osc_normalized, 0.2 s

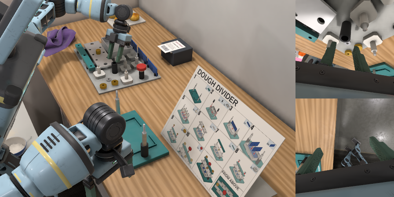R 468 -362 1058, 0 0 -100, -64 -77 0, 110. L 387 482 912, -24 -35 -91, 82 -57 0, 39. Base. Camera 577 -953 1789, -2 79 -61, 100 2 -1

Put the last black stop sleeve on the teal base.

[0.000, 0.000, 0.000, 0.000, 0.000, 0.000, -1.00, -0.010, 0.028, -0.006, -0.010, -0.002, 0.012, 0.29, 0.000, 0.000, 0.000]
